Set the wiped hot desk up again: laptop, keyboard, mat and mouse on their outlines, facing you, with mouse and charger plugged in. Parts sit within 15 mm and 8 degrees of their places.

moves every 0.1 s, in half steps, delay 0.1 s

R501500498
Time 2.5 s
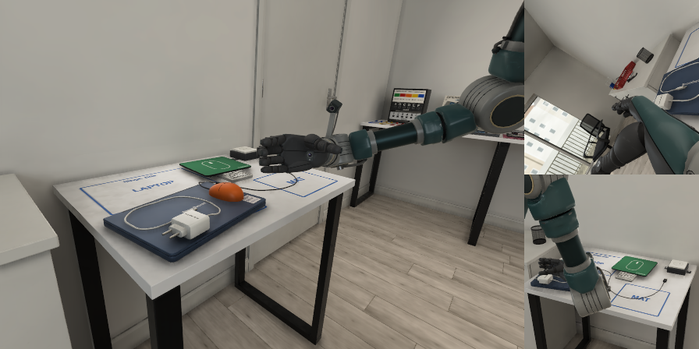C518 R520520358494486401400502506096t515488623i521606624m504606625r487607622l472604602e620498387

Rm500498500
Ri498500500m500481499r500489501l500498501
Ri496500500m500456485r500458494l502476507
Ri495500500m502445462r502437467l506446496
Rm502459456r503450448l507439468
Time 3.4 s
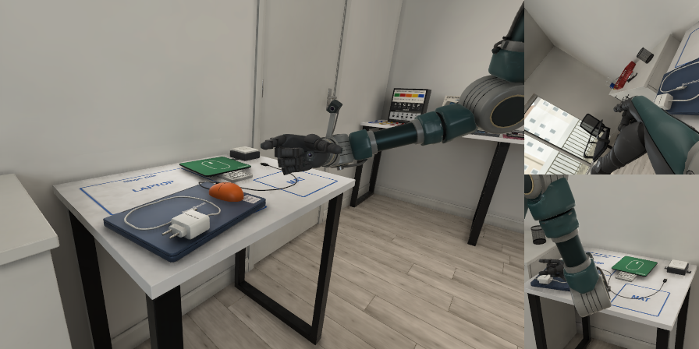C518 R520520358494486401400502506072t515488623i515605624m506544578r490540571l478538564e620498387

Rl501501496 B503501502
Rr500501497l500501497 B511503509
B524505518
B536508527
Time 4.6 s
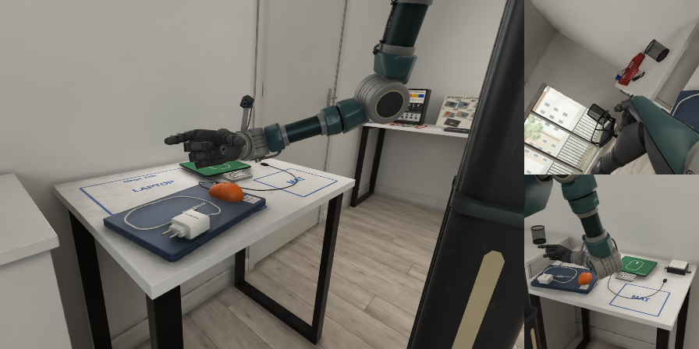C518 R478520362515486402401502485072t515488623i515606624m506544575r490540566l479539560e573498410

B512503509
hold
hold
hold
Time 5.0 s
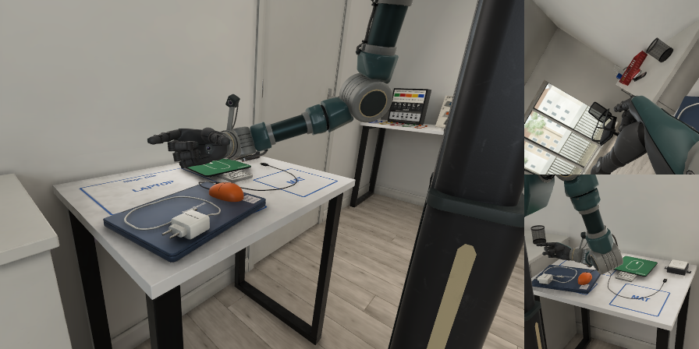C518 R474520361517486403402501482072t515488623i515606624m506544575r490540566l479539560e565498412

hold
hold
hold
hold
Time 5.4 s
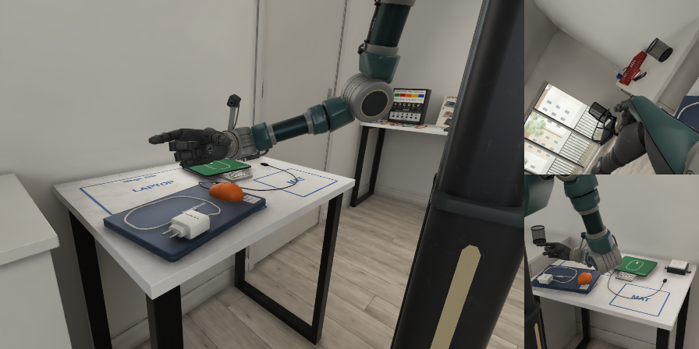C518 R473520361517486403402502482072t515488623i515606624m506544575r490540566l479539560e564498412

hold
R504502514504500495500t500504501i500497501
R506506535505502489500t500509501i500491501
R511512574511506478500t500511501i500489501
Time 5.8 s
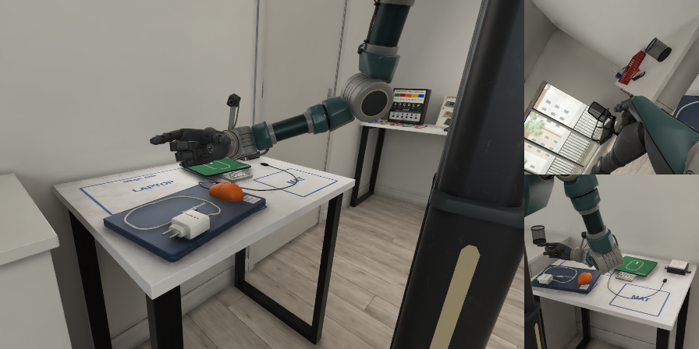C518 R474520363517487402402504482069t515490624i515604624m506544575r490540566l479539560e564498413

R518516603517508470500t500512500i500488499
R522518625521510463500t500511495i500487490
R524516630523512459500t500512488i500486483e538450590
R524514630525514457500t501512484i501489485e537442592
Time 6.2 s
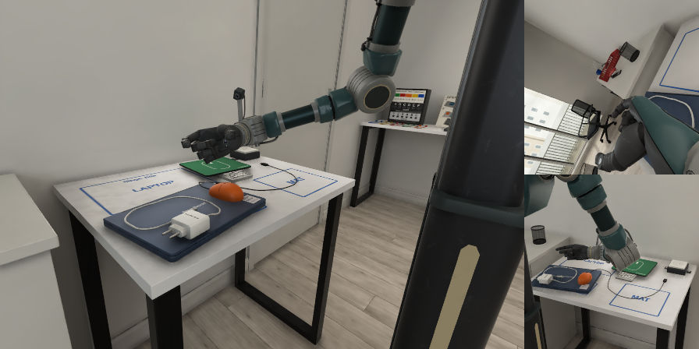C518 R477524384509495401404527490043t515506622i516584619m506544575r490540566l479539560e571493425

R527510629528514456500t501509487i501490492
R529508627528516456500t501511493i501490498
R529506629530518455500t500509497i500495499
R529504629533522453500t500505499i500496500
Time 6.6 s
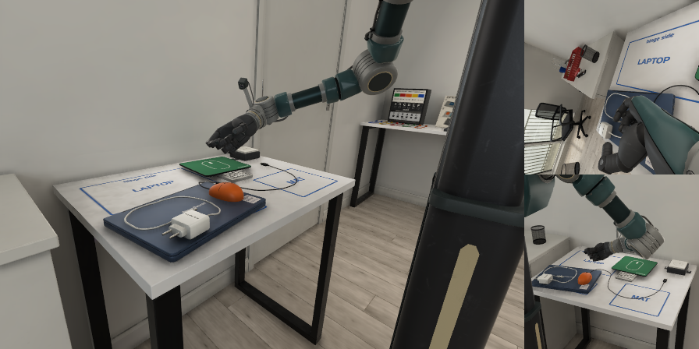C518 R482526411499512401417555507022t517520607i517571608m506544575r490540566l479539560e579480443

R529502627535524452500i500498500
R532500626539528451500
R530498626542532450500t500501500
R529496621544536450500t500501499i500497499m500500499r500500499
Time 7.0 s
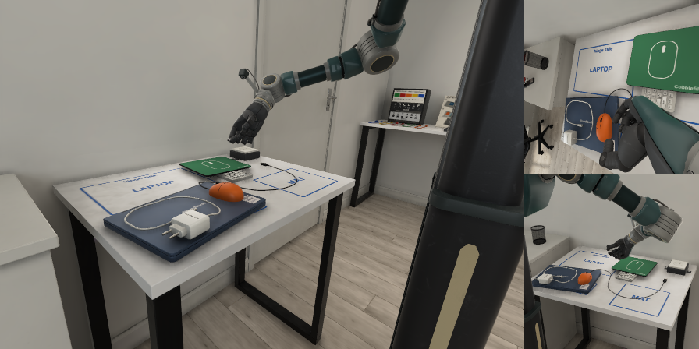C518 R488528438491538408443574536018t517523606i517569608m506544575r490540566l479539560e583466455

R529496615546538451500t501507498i502492497m500500497r500500497l500501498
R528494604549540454500t500501500i500498500m501500500r500499500l501500500
R526494595550544458500t500500501i499503501m500500501r500500501l500500501
R527494585551546463500t500498501
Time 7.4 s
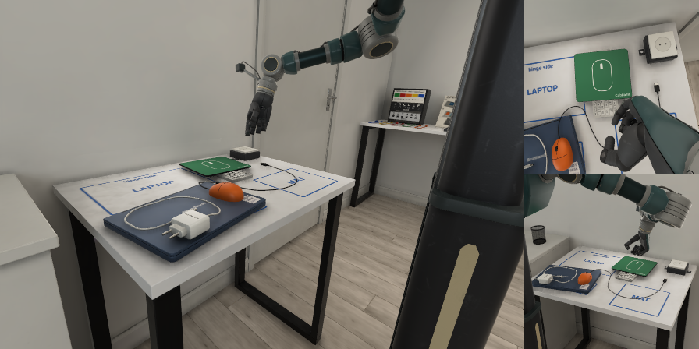C518 R494528462486568428482569570012t517527606i518564607m507544573r490540565l479539559e584454462

R529494577551548467500e486484511
R529492571554550472500
R529492563555550477500
R532492555556550479500
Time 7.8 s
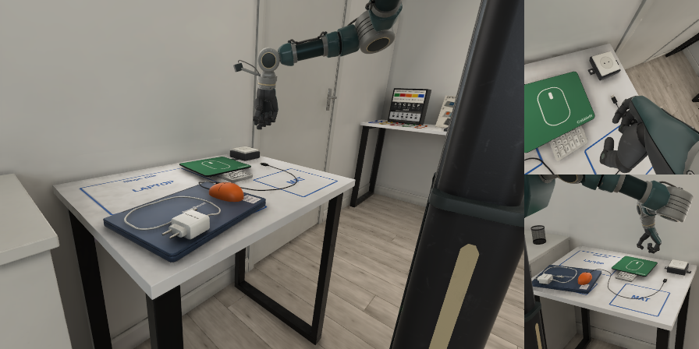C518 R501528481485593468527535590015t517526606i517568608m506544574r490540566l478539560e582451464

R534490548557550483500
R536488540556550487500
R537490532553546491500
R529492521542536493500
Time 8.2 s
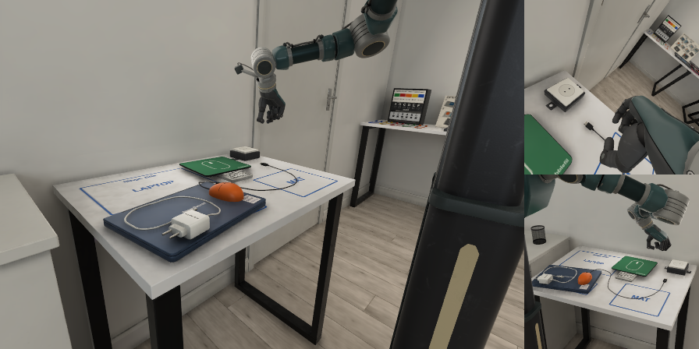C518 R508525493490599510558498581015t517526606i517568608m506544574r490540566l478539560e578455463

R519494512528522496500
R510496503513512498500
hold
hold
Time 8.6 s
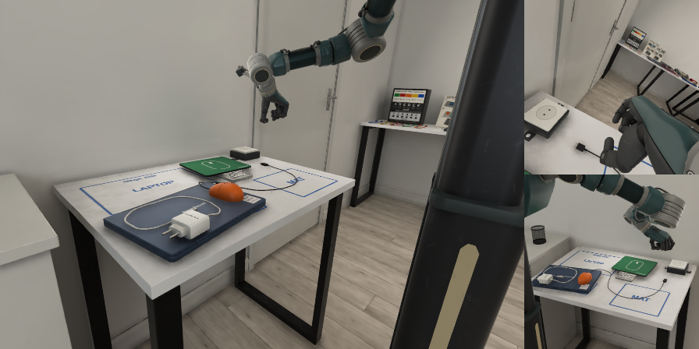C518 R511525495494597523567487573015t517526606i517568608m506544574r490540566l478539560e576457462

hold
hold
hold
R502498494
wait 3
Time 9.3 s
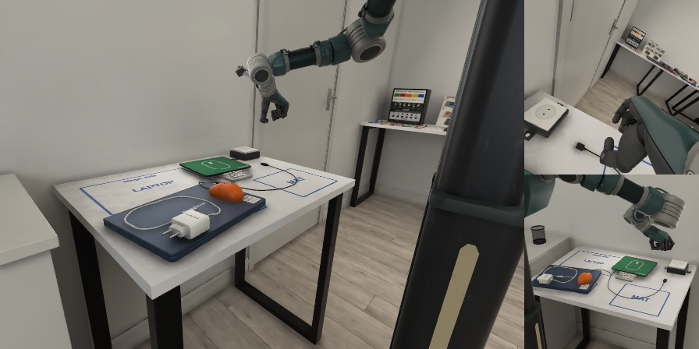C518 R511525495494597523566487574015t517526606i517568608m506544574r490540566l478539560e576457462

R501500496
R501508496e499504502
R499522496e499518502
R499536498e499534502
R499548498e500546500
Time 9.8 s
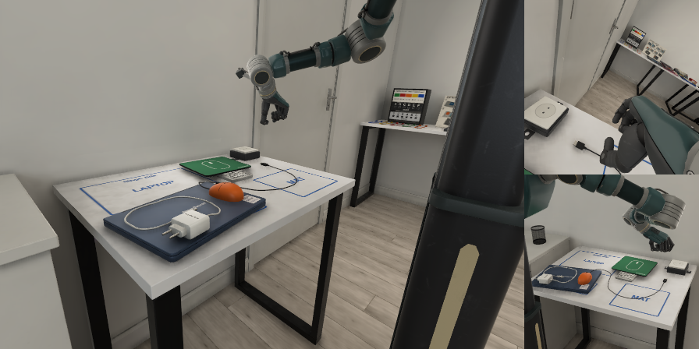C518 R511528494494597523566487574015t517526606i517568608m506544574r490540566l478539560e575461462

R501556498e501552498
R501552498e501550498
R501546498e500546500
R501542498e502544501
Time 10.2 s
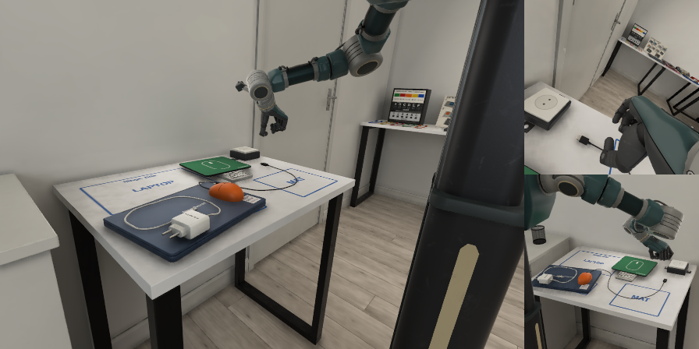C518 R511539494494597523566487574015t517526606i517568608m506544574r490540566l478539560e575471462

R501542496e502544501
R501540498e502544501
R501540498e502544501
R501534498e503540503
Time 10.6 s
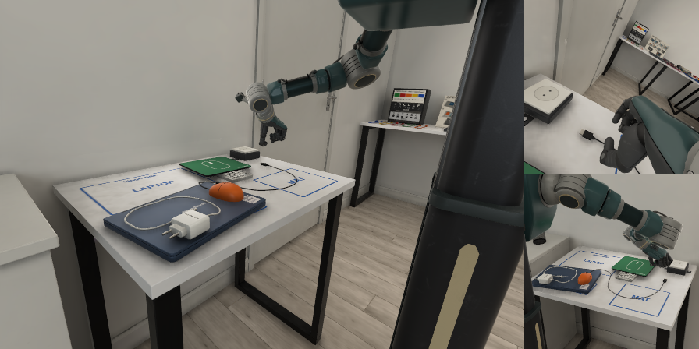C518 R511548494494597523566487574015t517526606i517568608m506544574r490540566l478539560e575480462

R501520496e503526503
hold
hold
hold
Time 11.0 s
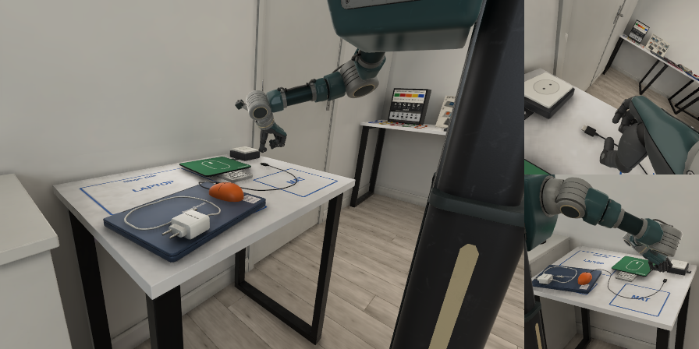C518 R511551494494597523567487574015t517526606i517568608m506544574r490540566l478539560e576483462

R501500498
hold
R500502500
R498512508495500496500
R495526517486498492500
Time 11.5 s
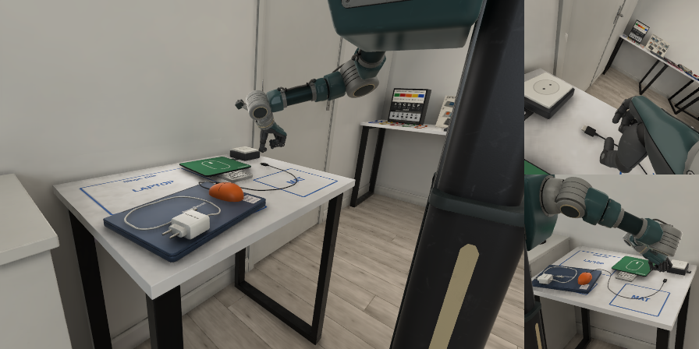C518 R511552495494597523566487574015t517526606i517568608m506544574r490540566l478539560e575483462

R493542529478498489500
R492552533477500487500
R495550530480500490500
R494542519487500494500
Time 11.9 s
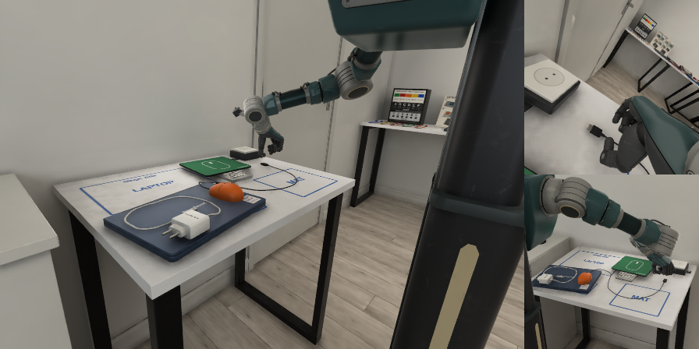C518 R510559500501599510565492575015t517526606i517568608m506544574r490540566l478539560e570485462

R499536510495500496500
R499530504
R500518500
hold
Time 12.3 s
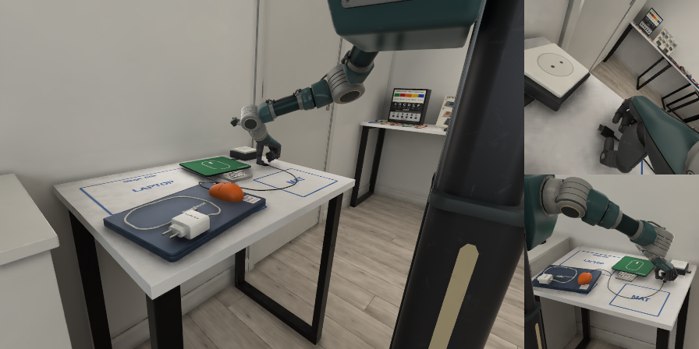C518 R510567503504600504565495576015t517526606i517568608m506544574r490540566l478539560e565488460

hold
hold
R501500498
R501502498
R501504496
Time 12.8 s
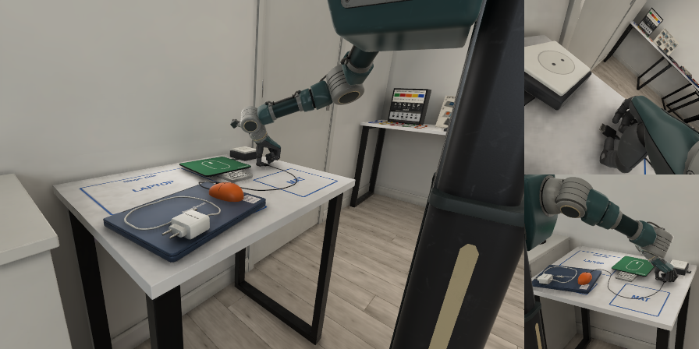C518 R510568503504600504565494576015t517526606i517568608m506544574r490540566l478539560e565489460

R501504496
R501506496
R501508498
R502498499
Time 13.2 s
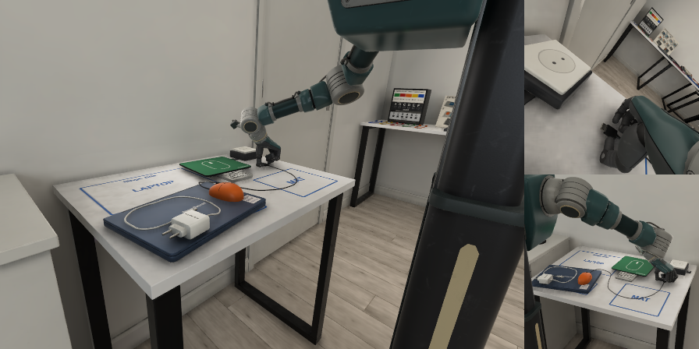C518 R510569503504600504565494576015t517526605i517568608m506544574r490540566l478539560e564489459

Rt500499502
hold
hold
hold
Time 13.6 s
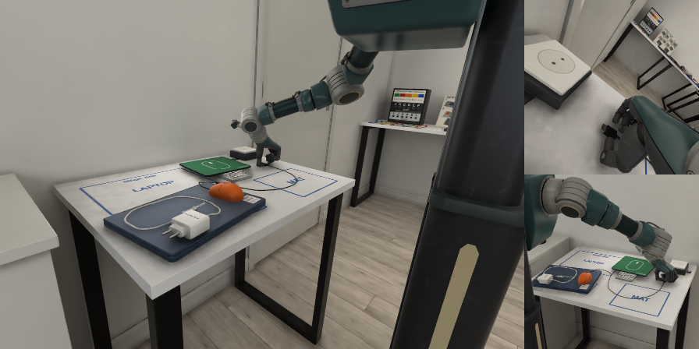C518 R510569503504600504565495576015t517526606i517568608m506544574r490540566l478539560e565489459

hold
R501500496
R501502496t501503500i501497500
Rt501508500i501492500
Rt500507500i500495500
Rt501506498i501494497m500500499r500500498l501500499
Rt502514493i503487492m500500497r500500497l501500497
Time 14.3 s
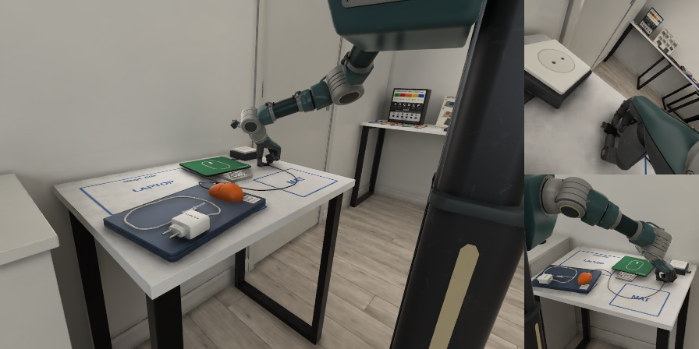C518 R510569502504600504565495576006t517533606i518563608m506544574r490540566l478539560e565489459

Rt503521488i505480487
Rt503522487i504479487m500500497r500500497l501500497
R501496498t503523486i505477486m500500497r500500497l501500497
R501492498t502523485i505476485m500500497
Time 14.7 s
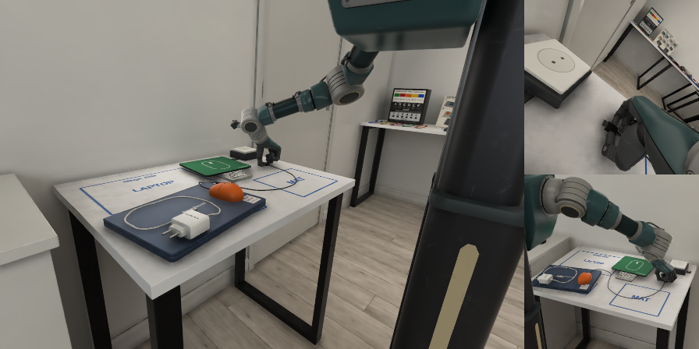C518 R510569502504600504565494576003t518535606i518562607m506544571r490540563l479539557e565489459

R501484498t502523484i505476484m500500497r500500497l500500498
R501478498t502524483m500500497l500500498
R501476498i505477483m500500497r500500497l500500498
R501478498
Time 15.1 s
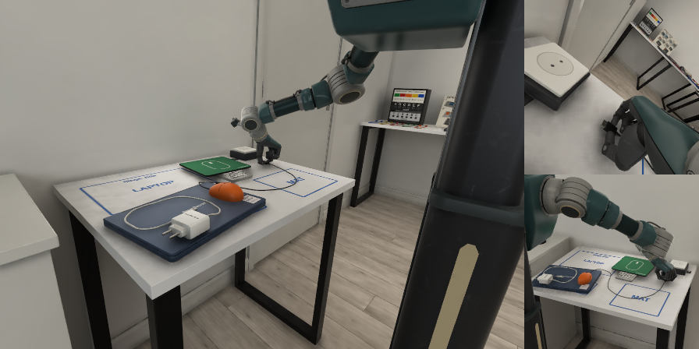C518 R510567503504600504565494576002t519535607i518562608m506544567r491540560l479539554e566488460

R501486498t502523482m500500497r499501498l500501498
hold
hold
Rm500501499r500501499l500501499
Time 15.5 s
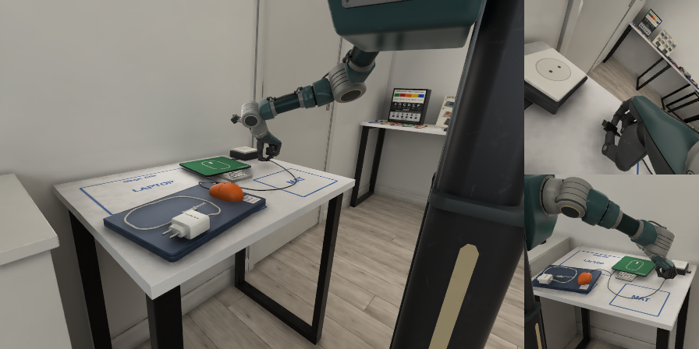C518 R510564503504600504565494576002t519535607i518562608m506544563r490541557l479540552e566487461

hold
R500498494500496500500
R498496485502490501500r500502499l500501500
R496494472506482502500
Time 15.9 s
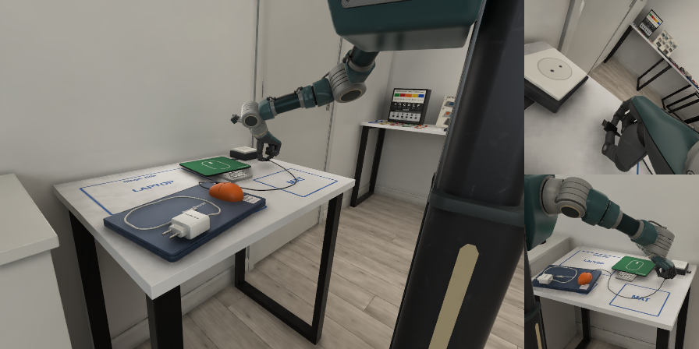C518 R510564502504600504563494578003t519535606i518562608m506545562r490542556l478541551e567487461

R493492458510472503500
R492490448511464505500
R491488439511458505500
R490488435511454505500
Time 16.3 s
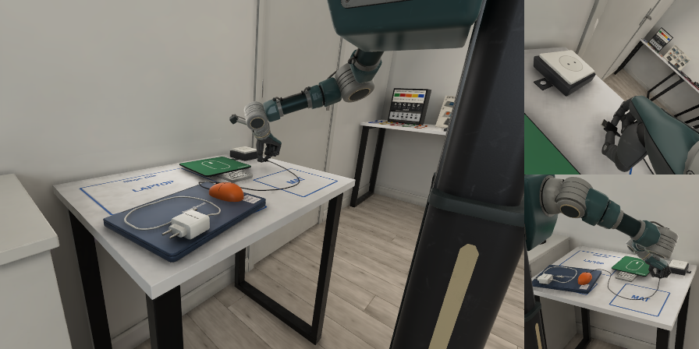C518 R508562494500599511547490588003t519535606i518562608m506545562r490543556l478542551e572487461

R489488432513454504500e530488503
R489490432513454504500e526486504
R488490434512452503500
R488492434510452503500
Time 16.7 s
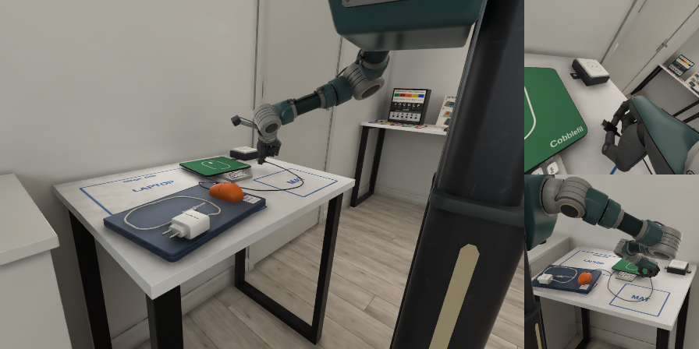C518 R505560481493598519517483597003t519535606i518562608m506545562r490543556l478542551e578484461

R488494434508452502500
R487496431504452499500
R486498433503452497500
R488500434501452496500
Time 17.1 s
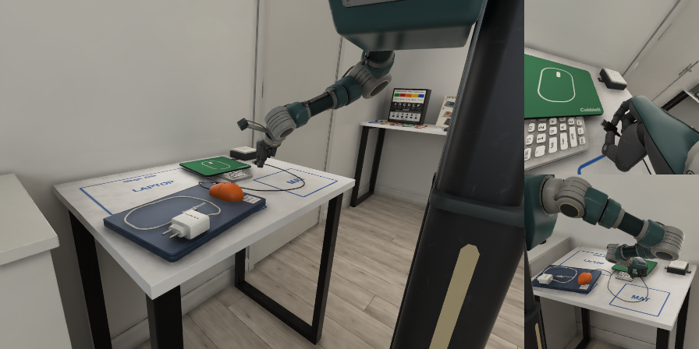C518 R502559468486597519484479596003t519535606i518562608m506545562r490543556l478542551e583483461

R488502436498452493500
R486504435497452491500
R485504437495452490500e500486508
R485506437493452488500e495486509
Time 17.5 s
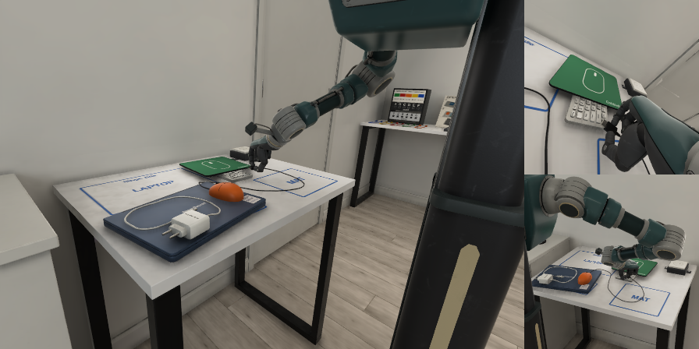C518 R499560456486598513452482586003t519535606i518562608m506545562r490543556l478542551e585482461

R486508440493454488500e493486508
R485510437494454486500
R485508437494454486500
R485508439494458486500
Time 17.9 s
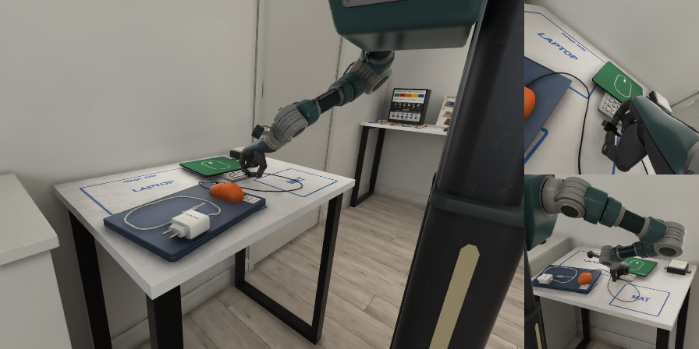C518 R496562443492600505426491566003t519535606i518562608m506545562r490543556l478542551e583480463

R487508446493464488500
R485512452494472492500
R483516458497482495500
R484520464499492498500
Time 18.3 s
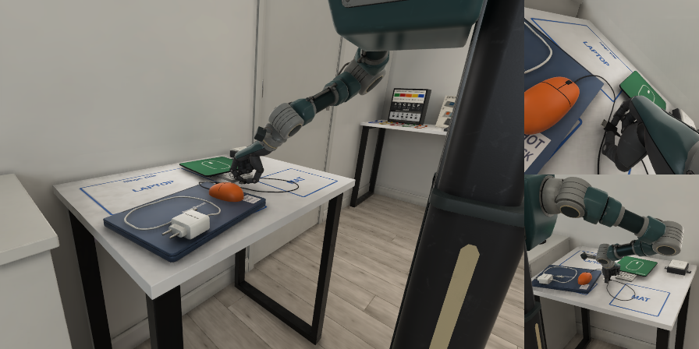C518 R493564433499600500412499547003t519535606i518562608m506545562r490543556l478542551e579481463

R486518469
R491512481
R495504490500500500500
hold
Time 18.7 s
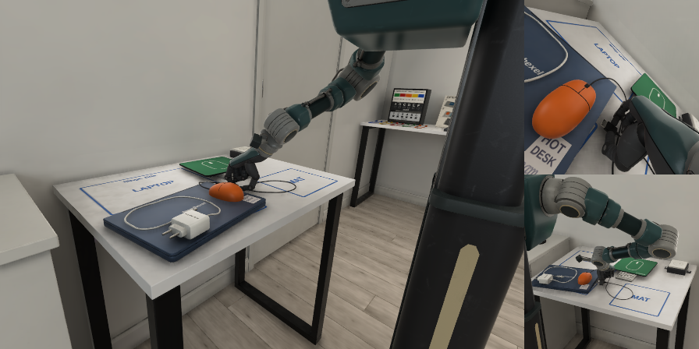C518 R491568428500600500411500545003t519535606i518562608m506545562r490543556l478542551e575485461

hold
R501500498
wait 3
R500500500
hold
hold
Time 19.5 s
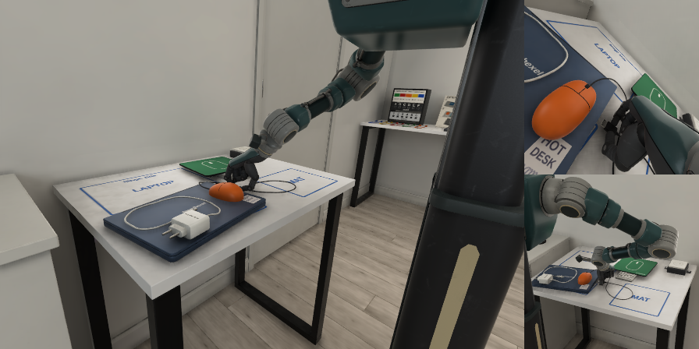C518 R491568428500600499411500545003t519535606i518562608m506545562r490543556l478542551e574485461

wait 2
R497498495
R495500494
R495500494t500523482i505476482
hold
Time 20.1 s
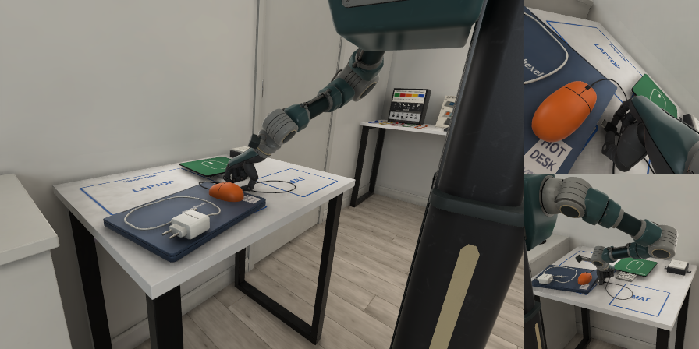C518 R490568428500600499411500545003t519535606i518562608m506545562r490543556l478542551e574486461

hold
R501498498
Rt503523484
hold
hold
